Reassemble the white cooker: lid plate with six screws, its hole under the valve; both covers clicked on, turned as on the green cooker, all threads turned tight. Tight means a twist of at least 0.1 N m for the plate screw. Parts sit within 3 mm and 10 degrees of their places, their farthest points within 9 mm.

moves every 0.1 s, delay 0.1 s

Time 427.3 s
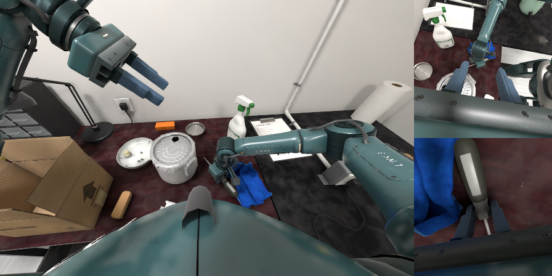C547 R513643324500600500417500444028e581562308 L474536319571571502503501400050e385547293 E498547

hold
hold
R500486500 L498500498
R500472500 L496500496499499500500
R500467499500501500500
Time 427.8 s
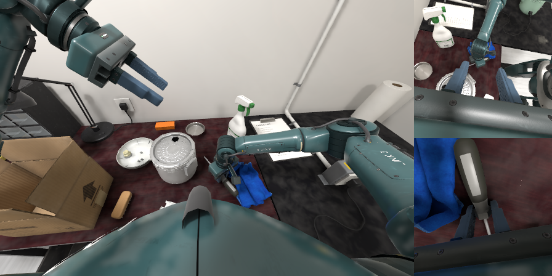C547 R513639324500600500417500444028e582561309 L473536318571571502503500400050e385547292 E498547

R500469499499503500500
R499475499496508501500
R499481499494513501500
R499485498493516501500
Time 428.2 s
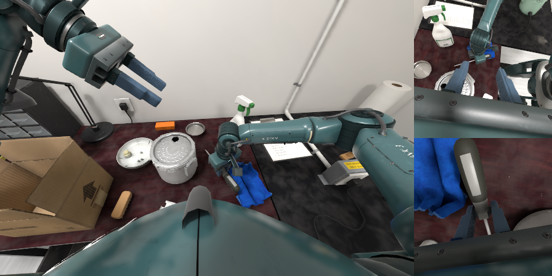C547 R513627323499600497413497452028e584555309 L473536318571571502504500400050e384547292 E498547

R498485498493517502500
R498484498493517502500
R499483498493517501500
R498482498493517501500
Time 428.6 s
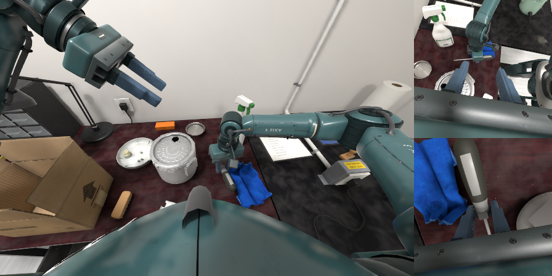C547 R512620322494599487403491476028e586553309 L473536318571571502504500400050e384547292 E498547

R498482498493517502500
R498482498492517502500
R498483498492516502500
R498483499493516502500
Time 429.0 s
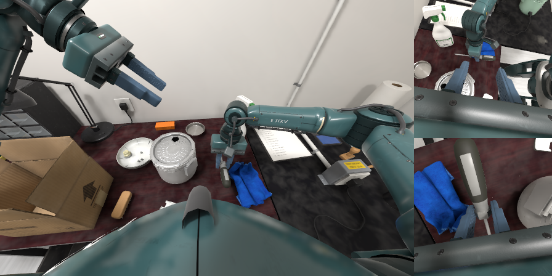C547 R511612322487597479401487503028e588552308 L473536318571571502504500400050e384547292 E498547

R498483499493517502500
R497482498493517501500
R497482498493516501500
R498482499493516502500
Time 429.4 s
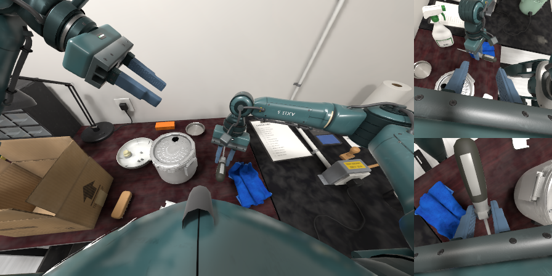C547 R510604321479594473405487529028e590550307 L473536318571571502504500400050e384547292 E498547

R498482499493517502500
R497482499493517502500
R497482499493516502500
R498482500493516502500
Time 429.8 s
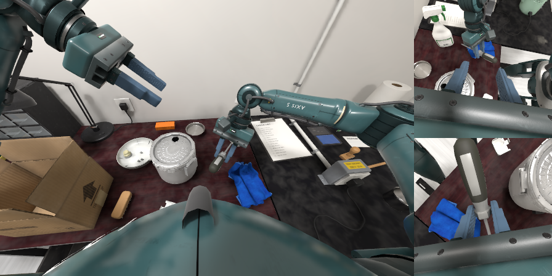C547 R509596321468590470416488553028e593549306 L473536318571571502504500400050e384547292 E498547

R498483500493517502500
R497483499492517502500e507494496
R496483499492516502500e508491496
R496484499493516501500e507494496
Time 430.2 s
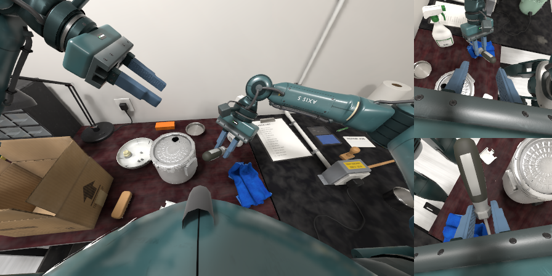C547 R508589320458586470433493574028e597547304 L473536318571571502504500400050e384548292 E498547

R496485499493517502500
R494485499494517503500
R493484499495517504500
R491484499497517505500
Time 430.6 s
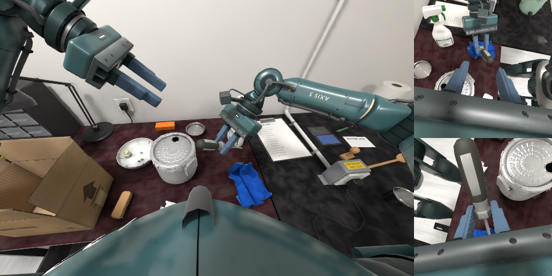C547 R505582320448581474454499589028e600545301 L473536318571571502504500400050e384548292 E498547

R489485498498517506500
R487485497498517507500
R487487497498517506500
R487488498498517506500
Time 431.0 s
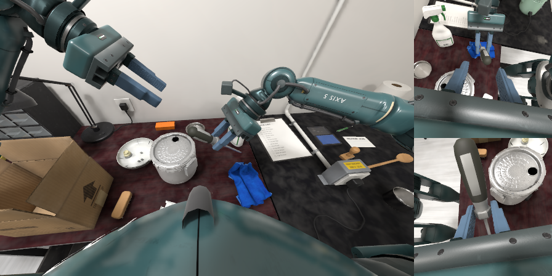C547 R501576319435575487479499598028e604544298 L473536318571571502504500400050e384548292 E498547

R489489498499515506500
R493492499499510504500
hold
hold
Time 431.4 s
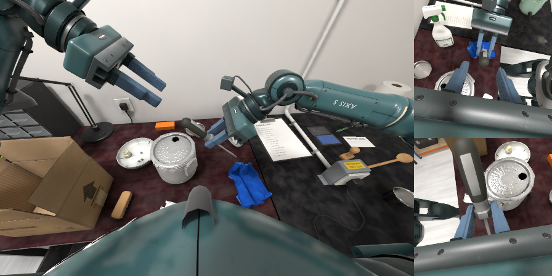C547 R497572318429571498497500600028e606543297 L473536318571571502504500400050e384548292 E498547

R500500500
L502503499500500500496
L510520497500500501500
L519537496500500502500
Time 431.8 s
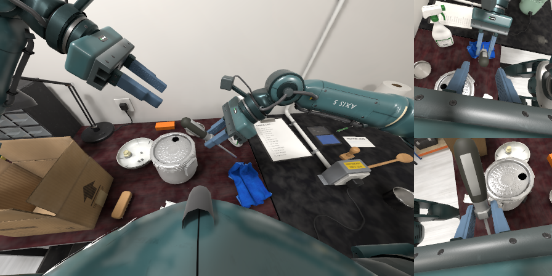C547 R497572318429571498497500600028e606543297 L474538318571571503504500400046e384548292 E498547

L521538497500500502500
L519530498
L517523499500500501500
L515518500
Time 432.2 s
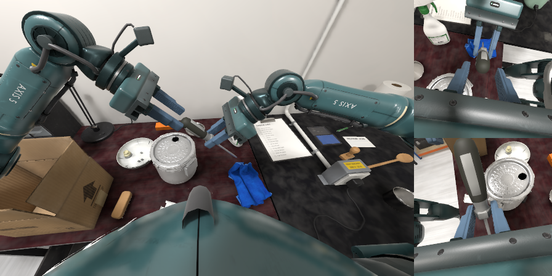C547 R497572318429571498497500600028e606543297 L482553316569573502504500400046e386554292 E498547

L515516500
L515516500
L515516501
L514515501
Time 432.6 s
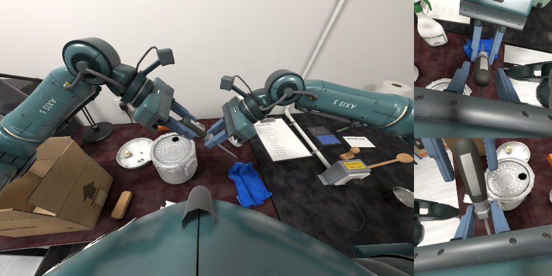C547 R497572318429571498497500600028e606543297 L489560316568573502504500400046e390558294 E498547

L508509500
hold
hold
hold
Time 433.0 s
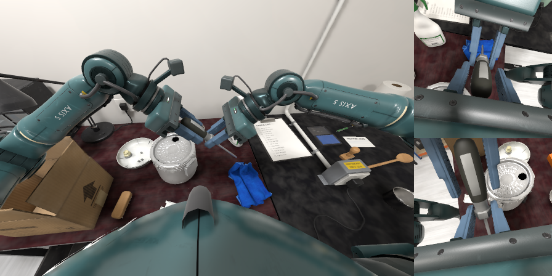C547 R497572318429571498497500600028e606543297 L492563316568573502504500400046e392560295 E498547

L500499501500500500460
L500500500500500500460
L500500500500500500460
hold
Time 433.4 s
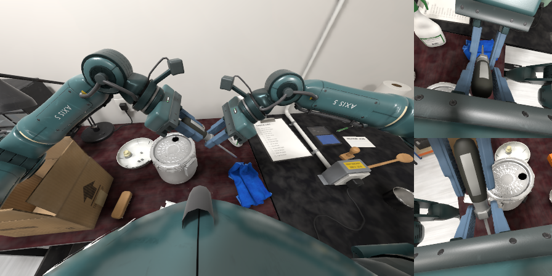C547 R497572318429571497496500600028e606543297 L492563317568573503504500400029e392560295 E498547

hold
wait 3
R500500501500500500514
hold
hold
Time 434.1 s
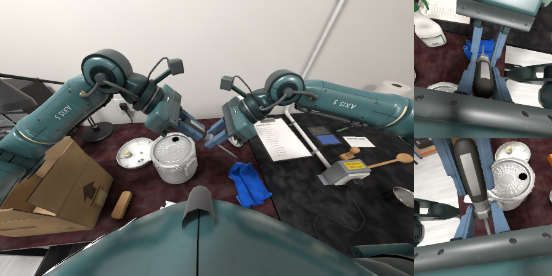C547 R497572318429571497496500600031e606543297 L492563317568573503504500400027e392560295 E498547

hold
R505495499
R513487500
R520482501
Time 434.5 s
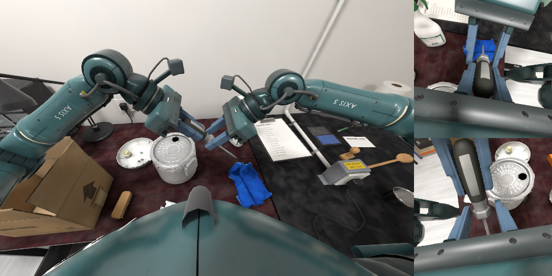C547 R497571318429571497496500600042e606543296 L492563317568573502504500400027e392560295 E498547

R524481501
R530486501e519493479
R539492502e525496470
R545497502e524498466
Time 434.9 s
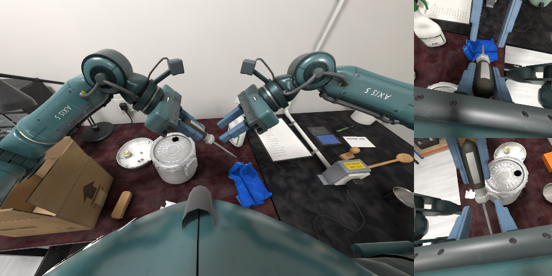C547 R508564319429571498496500600042e613540289 L492563317568573502504500400027e392560295 E498547

R547500502500500500500
R547500503
R546500503
R547500503
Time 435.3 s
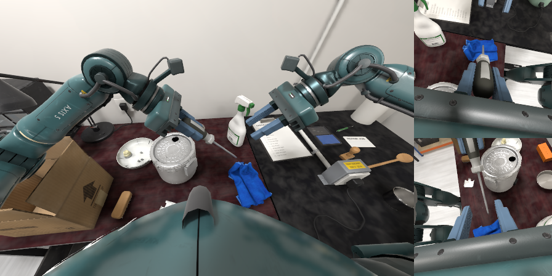C547 R528563319429571498497500600042e623539274 L492563317568573502504500400027e392560295 E498547

R547501502
R536500501
R518500501
hold
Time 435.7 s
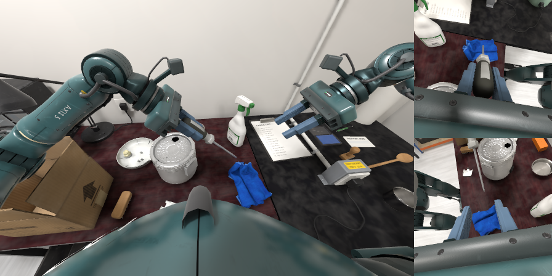C547 R547563320429571498497499600042e627538261 L492563317568573502504500400027e392560295 E498547

hold
hold
L496494500497496505500
L492489501494492511500
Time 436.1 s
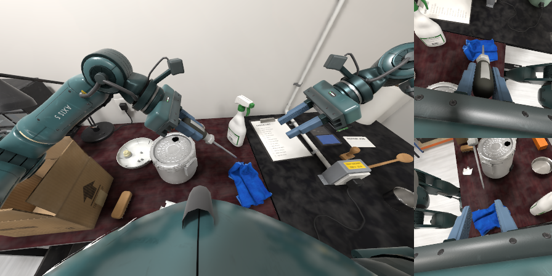C547 R548563320429571498496500600042e628538261 L492563317568573502504500400027e392560295 E498547

L491486501493490514500
L491486501493490514500
L491487501494490514500
L491489501494490514500
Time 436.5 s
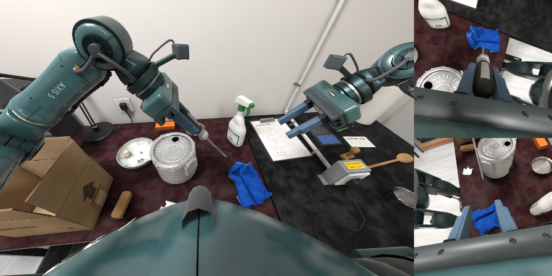C547 R548563320429571498496500600042e627538261 L488558317553585503518492402027e396550301 E498547

L491490501494490514500
L491491501495490514500
Re500499500 L491493500496490514500e509472505
L490494501497489514500e505467502
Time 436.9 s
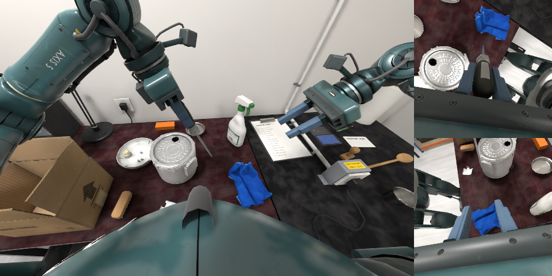C547 R548563320429571498496500600042e627538261 L484554317534594502534490407027e402539306 E498547

L490495501497489514500e507467501
L490496500497489514500e508468500
R500500500 L490497500498489514500e507468498
L490498501498489512500e507472497
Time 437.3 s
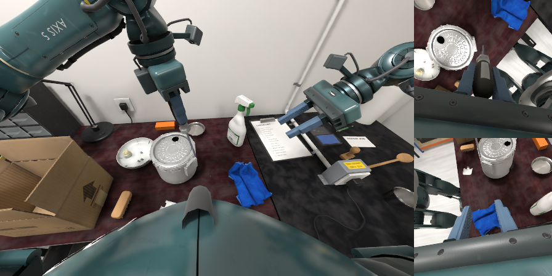C547 R548563320429571498496500600042e627538261 L480552318512599502551495414027e404525306 E498547

L491501501498486507500e499479494
L490504502499483502500e491485491
L489507501500482500500e489493492
L491507501500480500500e489499494
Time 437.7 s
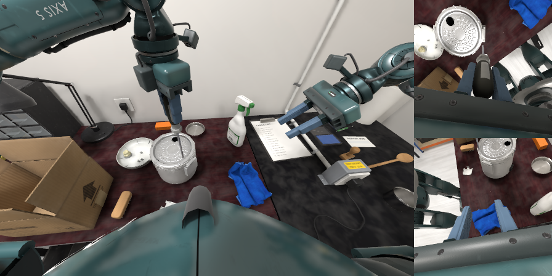C547 R548563320429571498496500600042e627538260 L476552318500600500568500427027e404515304 E498547

L495504501500469500500e494497496
L499501500500458500500e497493496
L500500500500453499500
L500500500500451499500
